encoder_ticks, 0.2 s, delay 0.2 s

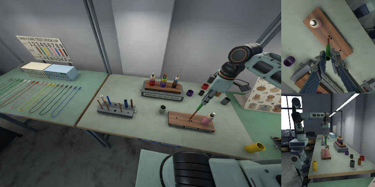R joints 86 65 107 113 -61 94 -33, 396 -164 1118, 1 0 -100, -91 42 -1, 14. Torso joints 419. Base. Head 10 48. Camera -2 149 1554, 66 12 -74, 17 -98 0
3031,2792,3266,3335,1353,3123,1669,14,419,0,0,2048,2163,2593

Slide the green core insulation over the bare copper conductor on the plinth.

3032,2799,3253,3347,1342,3109,1672,8,419,0,0,2048,2164,2592
